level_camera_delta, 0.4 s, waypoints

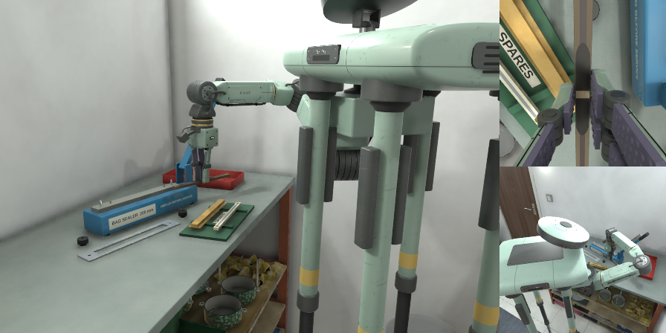R -137 324 1187, -1 100 0, -71 -1 70, 13. Base. Camera 436, 0 24 97, 100 -1 0

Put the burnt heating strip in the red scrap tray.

R589522619499539498496 B500500500
